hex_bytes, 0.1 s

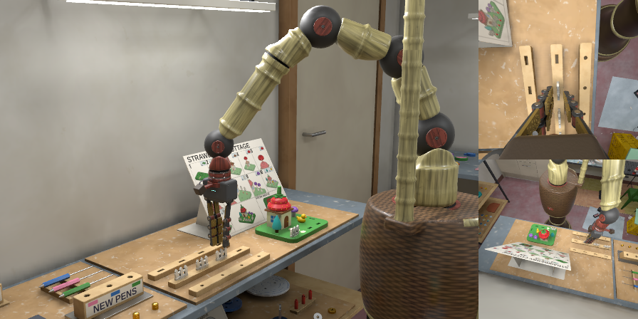R -59 558 1479, 0 100 0, 78 0 -63, 22. Base. Camera 645, 0 21 98, 100 1 0

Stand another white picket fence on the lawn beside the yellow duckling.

7FB7FF827800800800D55800800800
